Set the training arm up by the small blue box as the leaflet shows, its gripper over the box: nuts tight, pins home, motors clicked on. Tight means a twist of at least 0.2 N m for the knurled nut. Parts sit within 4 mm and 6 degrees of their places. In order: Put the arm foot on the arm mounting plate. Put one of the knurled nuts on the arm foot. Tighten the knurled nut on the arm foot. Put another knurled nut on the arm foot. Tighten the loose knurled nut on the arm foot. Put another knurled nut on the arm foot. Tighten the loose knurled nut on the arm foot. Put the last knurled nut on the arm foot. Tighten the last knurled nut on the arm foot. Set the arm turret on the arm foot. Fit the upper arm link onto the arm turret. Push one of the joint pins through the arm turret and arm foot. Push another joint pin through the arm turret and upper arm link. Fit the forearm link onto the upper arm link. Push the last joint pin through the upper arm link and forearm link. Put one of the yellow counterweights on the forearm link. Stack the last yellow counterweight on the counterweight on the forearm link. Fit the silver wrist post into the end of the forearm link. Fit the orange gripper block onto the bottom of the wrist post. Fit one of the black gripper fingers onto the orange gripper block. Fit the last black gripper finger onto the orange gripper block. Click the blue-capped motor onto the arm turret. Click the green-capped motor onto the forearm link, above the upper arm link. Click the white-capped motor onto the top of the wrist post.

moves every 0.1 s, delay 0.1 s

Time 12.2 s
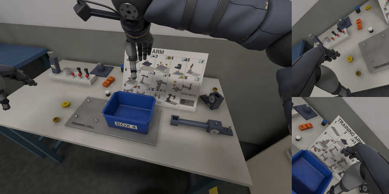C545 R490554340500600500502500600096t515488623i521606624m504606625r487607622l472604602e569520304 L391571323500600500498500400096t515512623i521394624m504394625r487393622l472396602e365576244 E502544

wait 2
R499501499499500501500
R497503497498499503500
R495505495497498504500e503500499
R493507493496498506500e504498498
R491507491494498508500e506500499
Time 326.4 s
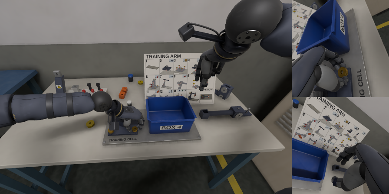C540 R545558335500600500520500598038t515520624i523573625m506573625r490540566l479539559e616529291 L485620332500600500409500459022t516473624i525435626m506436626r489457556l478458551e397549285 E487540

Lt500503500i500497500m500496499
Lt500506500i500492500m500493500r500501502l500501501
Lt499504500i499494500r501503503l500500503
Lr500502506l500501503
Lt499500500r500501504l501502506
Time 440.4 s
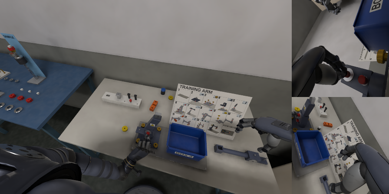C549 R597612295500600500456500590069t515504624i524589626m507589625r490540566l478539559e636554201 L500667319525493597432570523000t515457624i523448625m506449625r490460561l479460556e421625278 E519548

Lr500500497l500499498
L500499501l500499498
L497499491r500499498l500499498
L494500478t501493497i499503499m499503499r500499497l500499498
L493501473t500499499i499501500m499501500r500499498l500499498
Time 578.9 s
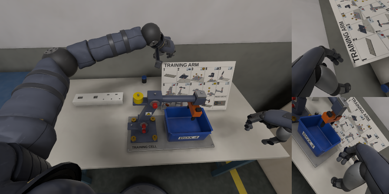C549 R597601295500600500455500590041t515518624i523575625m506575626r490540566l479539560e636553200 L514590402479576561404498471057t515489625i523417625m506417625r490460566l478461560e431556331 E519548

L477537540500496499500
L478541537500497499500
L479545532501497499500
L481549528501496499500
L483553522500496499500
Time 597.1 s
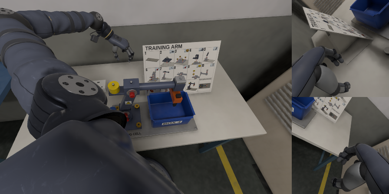C557 R617599243500600500503500600041t515518624i523575625m506575626r490540566l479539560e607550140 L467616391500600500400500508051t515486624i524420625m507420625r490460566l479461560e407543332 E548556

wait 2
L500498499
L502491493498497500500
L505482486496493500500
L508475481493487500500
L510472481490482500500
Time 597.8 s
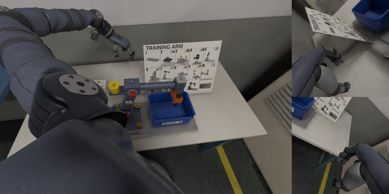C557 R617599243500600500503500600041t515518624i523575625m506575626r490540566l479539560e607550140 L468611387501600495400501500051t515486624i524420625m507420625r490460566l479461560e404539328 E548556

L511478487488478499500
L513488496487476497500
L513501507486474495500
L514511516485472493500
L515522526486472492500
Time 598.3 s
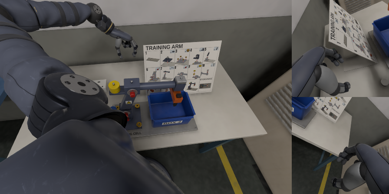C557 R617599243500600500503500600041t515518624i523575625m506575626r490540566l479539560e607550140 L475604384513596474410501457051t515486624i524420625m507420625r490460566l479461560e403537328 E548556

L516530533487472491500
L518537537489474491500
L519540540491476491500
L519542540493479491500
L519541539495482492500
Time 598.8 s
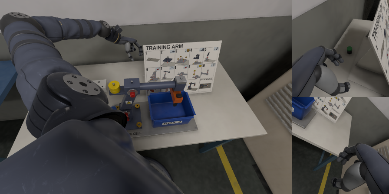C557 R617599243500600500503500600041t515518624i523575625m506575626r490540566l479539560e607550140 L487624405546583468444499417051t515486624i524420625m507420625r490460566l479461560e414554338 E548556

L518537536497485494500
L518533532498488495500e530540510
L520524522499491496500e525535506
L523516511500495498500e520525503
L532508504e519516504
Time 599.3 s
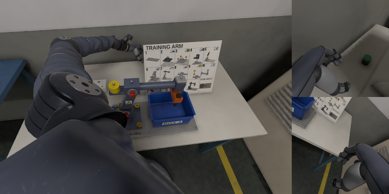C557 R617598243500600500503500600041t515518624i523575625m506575626r490540566l479539560e607550140 L497639419559576474461499408051t515486624i524420625m507420625r490460566l479461560e429573344 E548556

L541505499
L546504497
L544504498
L533503498
L522501499
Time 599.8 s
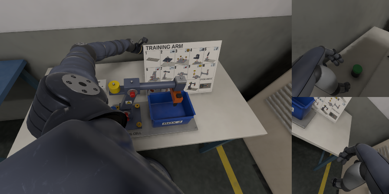C557 R617598243500600500503500600041t515518624i523575625m506575626r490540566l479539560e606550140 L520642419559577475461500408051t515486624i524420625m507420625r490460566l479461560e441578347 E548556

L510500499
L503500499
hold
hold
L504506498
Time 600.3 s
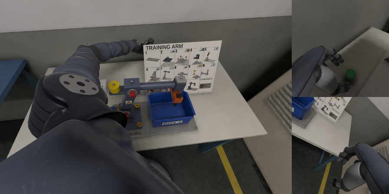C557 R617598243500600500503500600041t515518624i523575625m506575626r490540566l479539560e607550140 L523642419559577475461500408051t515486624i524420625m507420625r490460566l479461560e442578348 E548556

L509512496500499500500
L513516495
L513516495
L510513496
L506509497
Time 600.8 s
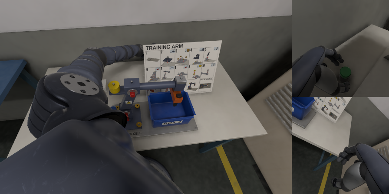C557 R617598243500600500503500600041t515518624i523575625m506575626r490540566l479539560e607550140 L529650417559577476462500407051t515486624i524420625m507420625r490460566l479461560e447583347 E548556

L503505498
L501501500
hold
Lt500496500i500504500m500504500
Lt500495500i500505500m500505500
Lt500495500i500505500m500505500
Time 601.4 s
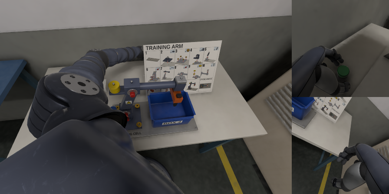C557 R617598243500600500503500600041t515518624i523575625m506575626r490540566l479539560e607550140 L530651417559577476462500407048t515485624i524422625m507422625r490460566l479461560e448584347 E548556

Lt500496500i500505500m500505500
Lt500496500i500505500m500505500
Lt500496500i500505500m500505500
Lt500496500i500504500m500505500
Lt500496500i500504500m500505500
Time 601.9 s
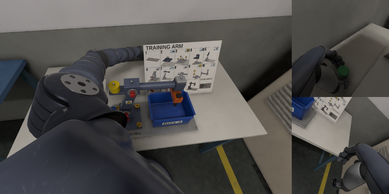C557 R617598243500600500503500600041t515518624i523575625m506575626r490540566l479539560e607550140 L530651417559577476462500407033t515478624i524430625m507430625r490460566l479461560e448583347 E548556

Lt500496500i500504500m500505500
Lt500495500i500504500m500505500
Lt500499500i499500500m500501500
Lt501490498i499503499m500504498r500500499l500500499
Lt501482495i499507498m499508496r500500497l501500497
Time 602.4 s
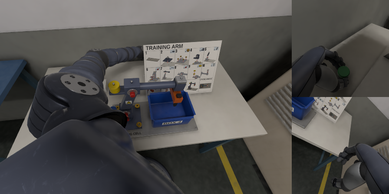C557 R617598243500600500503500600041t515518624i523575625m506575626r490540566l479539560e607550140 L530651417559577476462500407028t515476625i523433625m507433626r490460566l479461560e448583347 E548556

Lt502476492i499511497m499511495
Lt502478493r500500497
Lt502478493i498512497m500512496r500500497l501500497
hold
Lr500500497
Lr500499497l500500498
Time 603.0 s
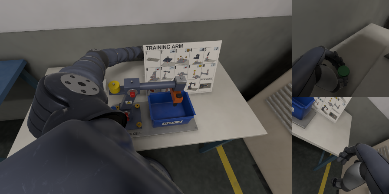C557 R617598243500600500503500600041t515518624i523575625m506575626r490540566l479539560e607550140 L530651417559577476462500407025t515474624i523433625m506435625r490460560l479461555e448583347 E548556

hold
hold
Lt501478493m499511496r500499498l500499498
hold
L501500500
Lr499499499l500499499
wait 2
L496491501r500499499l500499499
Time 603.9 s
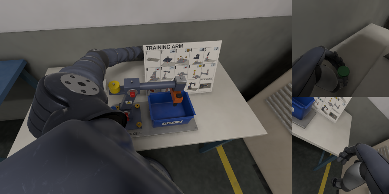C557 R617598243500600500503500600041t515518624i523575625m506575626r490540566l479539560e607550140 L530651417559577476462500407025t515474624i523433625m506435625r490458556l478459551e449584347 E548556

L491482503
L480478507
L469481508
L457486507e474489496
L450492504e472489495
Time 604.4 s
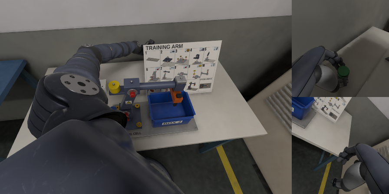C557 R617598243500600500503500600041t515518624i523575625m506575626r490540566l479539560e607550140 L519642419559577476462500407025t515474624i523433625m506435625r490457556l478458550e438577347 E548556

L449491502
L453486501500502500500
L466473497500504500500
L481459493499505500500
L492447490499506500500
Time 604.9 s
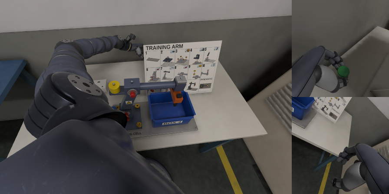C557 R617598243500600500503500600041t515518624i523575625m506575626r490540566l479539560e607550140 L496632419558577474459500409025t515474624i523433625m506435625r490457556l478458550e424567343 E548556

L498440488500508500500
L499438484500509500500
L499439480499510500500
L498441476499511500500
L498444473499512500500
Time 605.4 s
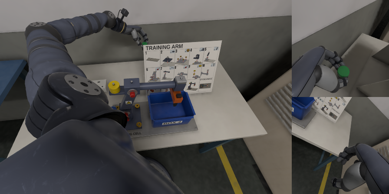C557 R617599243500600500503500600041t515518624i523575625m506575626r490540566l479539560e607550140 L494600410553577464445499416025t515474624i523433625m506435625r490457556l478458550e414552339 E548556

L498446468499513500500
L498448464499515499500
L497453459499516499500
L497457455499517500500
L497462450499518500500e490490490
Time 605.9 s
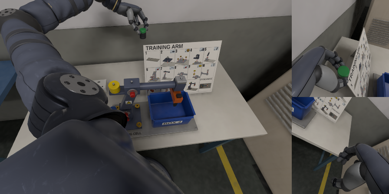C557 R617599243500600500503500600041t515518624i523575625m506575626r490540566l479539560e607550140 L493572390542577451425499434025t515474624i523433625m506435625r490457556l478458550e408543333 E548556

L498468446499519500500e490492489
L497475443499521500500
L497481441499522500500
L497489439499522500500
L497496438499522500500
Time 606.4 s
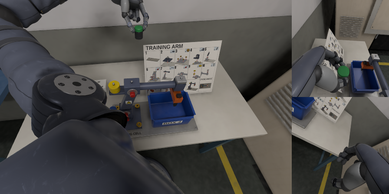C557 R617598243500600500503500600041t515518624i523575625m506575626r490540566l479539560e607550140 L491558359520577439406498466025t515474624i523433625m506434625r490457556l478458550e402537326 E548556

L497503438498523501500
L497510439498524501500
L498517446499523500500
L499521455499520500500
L500519467499516500500
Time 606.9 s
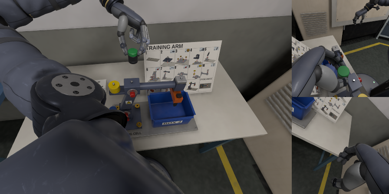C557 R617598243500600500503500600041t515518624i523575625m506575626r490540566l479539560e607550140 L488563327492576436400496507025t515474624i523433625m506434625r490457556l478458550e400536323 E548556

L500516480499512500500
L500509491
L500503497500502500500
hold
hold
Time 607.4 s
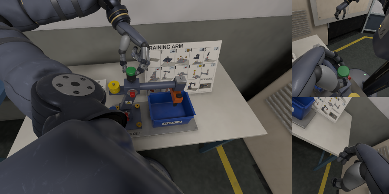C557 R617598243500600500503500600041t515518624i523575625m506575626r490540566l479539560e607550140 L487568319482576437403496522025t515474624i523433625m506434625r490457556l478458550e401537324 E548556

L500505502498500497500
L499510503497500496500
L498510502498500497500
L499507501
L500505500
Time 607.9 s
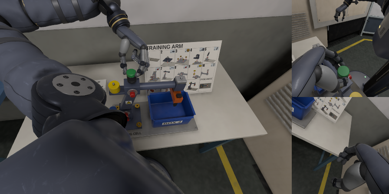C557 R617598243500600500503500600041t515518624i523575625m506575626r490540566l479539560e607550140 L487572319486575435403501522025t515474624i523433625m506434625r490457556l478458550e401536324 E548556

L500505500
hold
L500501500t500478494
hold
hold
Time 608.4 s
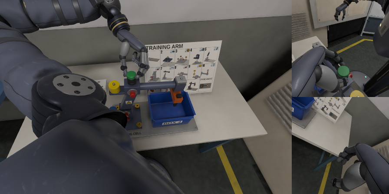C557 R617598243500600500503500600041t515518624i523575625m506575626r490540566l479539560e607550140 L487574320486575435402500522025t514474624i523434625m506435625r490457556l478458550e401536324 E548556

Lt502473491i499514496m500513495l500500501
L500500500t504462484i498520493m500518492
L500503500t505460482i498520492m500519491
L500506499t505458481i497521492m499521491l501500500
L500508499i497522492
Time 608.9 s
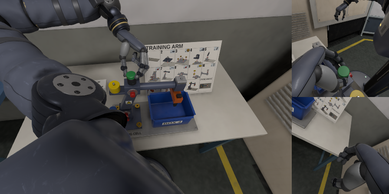C557 R617598243500600500503500600041t515518624i523575625m506575626r490540566l479539560e607550140 L487575320486575435402501522024t515473624i524434625m507435625r490457556l478458551e401536324 E548556

L500509499
L499509500
Lt504459481i495522492m498521490
L499508500
hold
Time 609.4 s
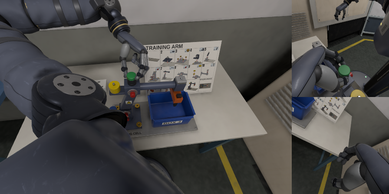C557 R617599243500600500503500600041t515518624i523575625m506575626r490540566l479539560e607550141 L487575320486575435403501522023t517472624i525433626m506435625r490457556l478458551e401536324 E548556

hold
L499504500
L500500500
L500497500
L500494500
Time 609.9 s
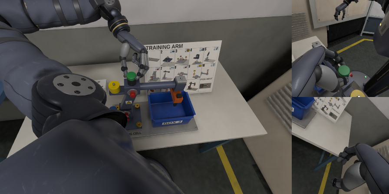C557 R617598243500600500503500600041t515518624i523575625m506575626r490540566l479539560e607550140 L487574319485575435403500523023t516473624i524433626m505435625r490457556l478458551e401536324 E548556

hold
hold
L501497500
L501499500t504468488i498517495m501516493
L501500500t501489497i499506498m501506498
Lt500501500i500499500m500499500
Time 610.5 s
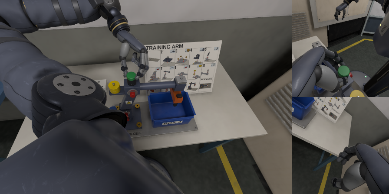C557 R617598243500600500503500600041t515518624i523575625m506575626r490540566l479539560e607550140 L487574319486575435402500522024t515473624i524433626m505435626r490457556l478458551e401536323 E548556

L500499500t500502500i500498500m499498500
Lt500502500i500497500m499496500
Lt500503500i500496500m499496500
Lt500510500i500490500m501490500r500500503l500502504
Lt500508500i500493500r500501504l500501503
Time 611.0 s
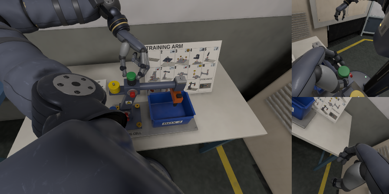C557 R617598243500600500503500600041t515518624i523575625m506575626r490540566l479539560e607550140 L487574320486575435402501522036t515479625i524427626m504429626r490457556l478459552e401536324 E548556

Lt500505500m502494500r500502507l501502506
Lr500501504l501501504
L500499501t500499500r500499504l500500503
L502493506r500500502l500500502
L503487511r500500502
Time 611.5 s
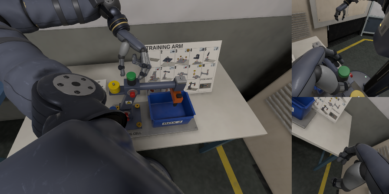C557 R617598243500600500503500600041t515518624i523575625m506575626r490540566l479539560e607550140 L488572321486575435402500522045t515483624i524423626m506423626r490459564l478461558e401537324 E548556

L504485513
L504486512r500501501l501500501
L502491507r500501501
hold
Lr500500501
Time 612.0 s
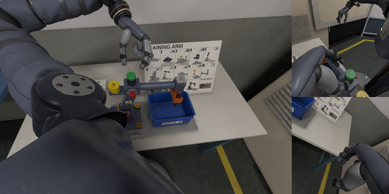C557 R617598243500600500503500600041t515518624i523575625m506575626r490540566l479539560e607550140 L489567325486575435402500522045t515483624i524423626m506423626r490460565l479461559e403539328 E548556

hold
L500499501501500500500
L497495505506500499500
L494494511511500497500
L490507517516499496500
L487525522518499496500
